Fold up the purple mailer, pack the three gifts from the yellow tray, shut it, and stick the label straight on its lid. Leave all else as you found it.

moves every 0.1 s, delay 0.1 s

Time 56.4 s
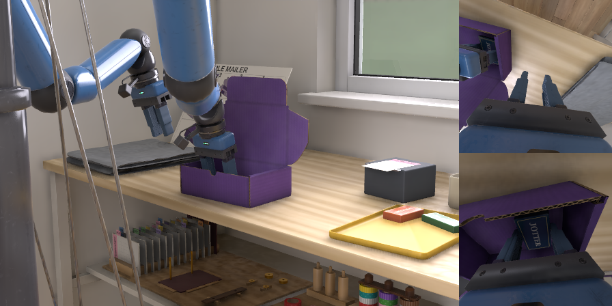C511 R490597660516597517427500568057e477523572 L453568683526596509427514567032e403532609

hold
hold
R500500500500500500513
hold
hold
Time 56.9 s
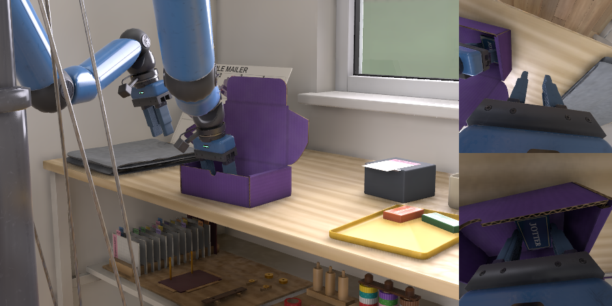C511 R490598660515597517427500568057e478523572 L453568683526596509427514567032e403532609

hold
hold
hold
R500490500
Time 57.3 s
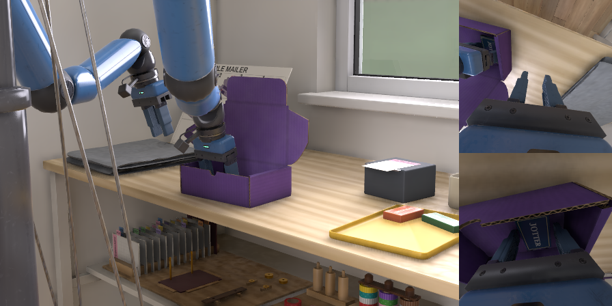C511 R490598660515597517427500568070e477523572 L453568683526596509427514567032e403532609

R500474500
R501459498
R504449495
R514455485
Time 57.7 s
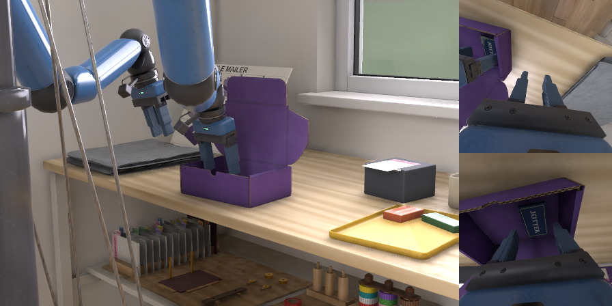C511 R490584660515597517427500568070e477525570 L453568683526596509427514567032e403532609

R529476469499501500500
R539492458499502500500
R542498455
R542499455500502500500
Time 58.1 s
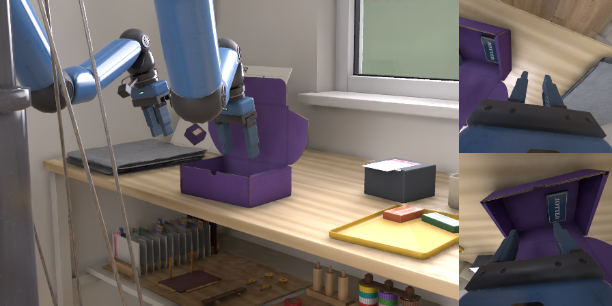C511 R503574646516597517428500569070e481532560 L453568683526596509427514567032e403532609

R542499454
R541499454499502500500
R541499456499502499500
R544500459499502499500
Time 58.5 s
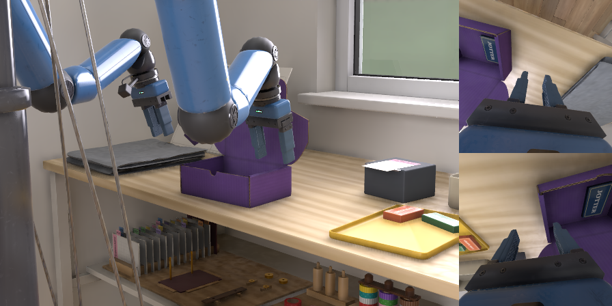C511 R522574626516597516429499571070e486538545 L453568683526596509427514567032e403532609

R549500463500503500500
R553500472500504500500
R557500482499504500500
R558503486499504499500
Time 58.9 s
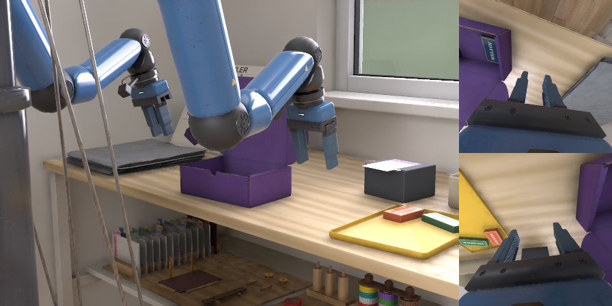C511 R544574611516597516433499574070e491540538 L453568683526596509427514567032e403532609

R557509484500504499500
R553517479500503499500
R548523474500502500500
R540525473500502500500
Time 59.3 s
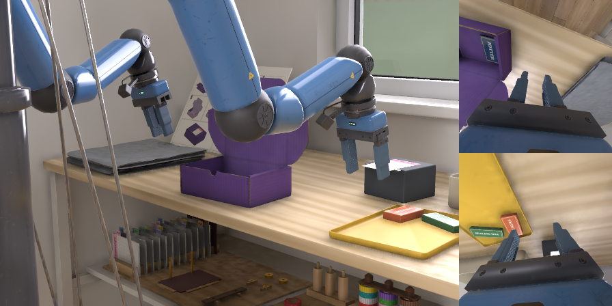C511 R568579603517597514436500577070e501537540 L453568683526596509427514567032e403532609

R532522477
R522515485500501499500
R510507493
R502502498
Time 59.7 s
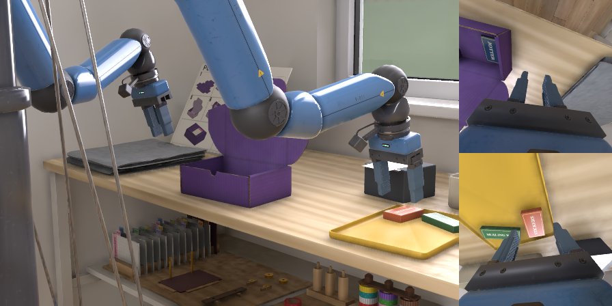C511 R581587595517597514438499578070e507536538 L453568683526596509427514567032e403532609

hold
R500499500
hold
hold
R502510502500500500497
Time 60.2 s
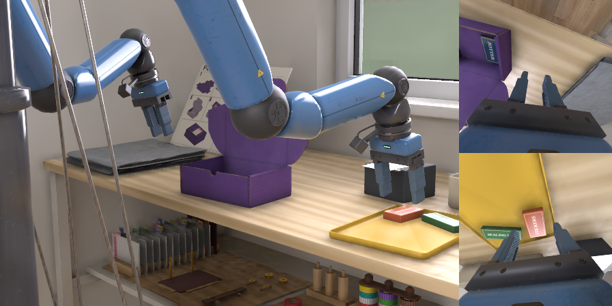C511 R581588594518597514438500579070e507536538 L453568683526596509427514567032e403532609

R503520503500500500496
R502520502
R501516501
R500510500500500500497
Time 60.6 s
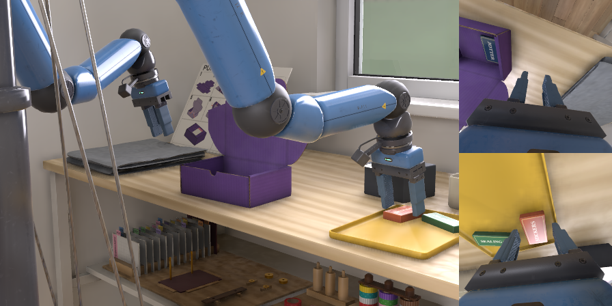C511 R582595595518597514438500578066e508535538 L453568683526596509427514567032e403532609

R499507499
R499507498499500501497
R498508498499500501500
R499508498499500501497
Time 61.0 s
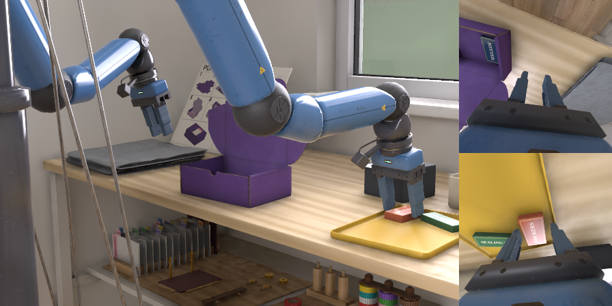C511 R583595596518597514438500578060e509534539 L453568683526596509427514567032e403532609

hold
R499505498
R499495498
R499484498
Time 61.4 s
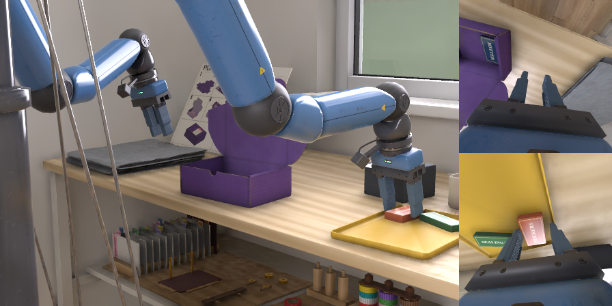C511 R583595596518597514438500578057e509535539 L453568683526596509427514567032e403532609

R500474499
R499474499
R499483500
R500493500
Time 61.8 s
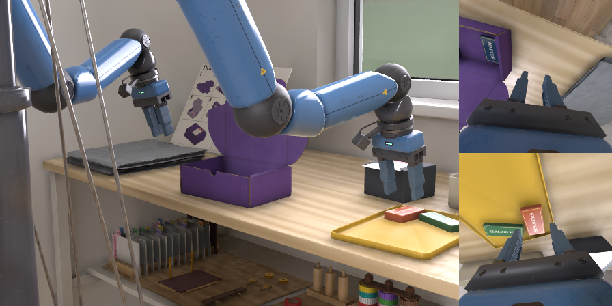C511 R582586595518597514438500579057e509535538 L453568683526596509427514567032e403532609

hold
hold
hold
hold
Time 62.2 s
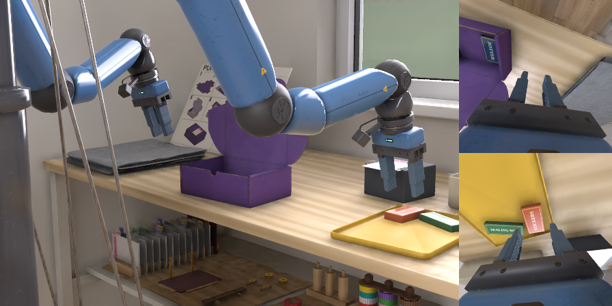C511 R582585595517598514438500578057e509535539 L453568683526596509427514567032e403532609

hold
hold
R497510496496500505497
R494521492493500509497
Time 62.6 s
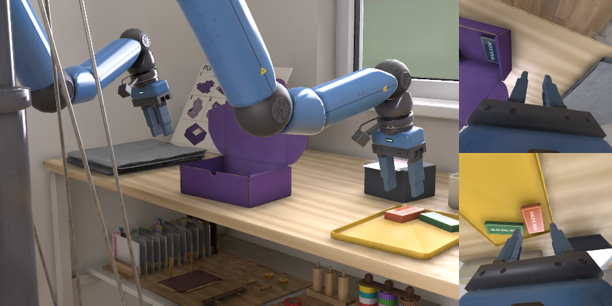C511 R582585595517598513438500578057e509535539 L453568683526596509427514567032e403532609

R494522492493500509500
R496519493495500507500
R499515495
R500512497499500501500
